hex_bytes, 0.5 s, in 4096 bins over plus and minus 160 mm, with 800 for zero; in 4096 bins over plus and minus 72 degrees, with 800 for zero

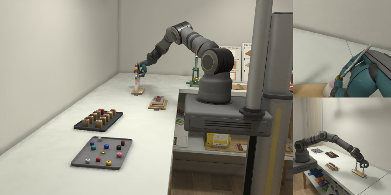R -37 298 1758, -22 95 -22, -73 0 69, 3, tips 15 28 91, 15 48 91, 5 38 52. Base. Camera 1174, 1 23 97, 100 -3 0

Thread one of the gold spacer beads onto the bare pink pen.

80080080080080080015E7CA5FE8C3821A268DA7FFA32AA9800800800
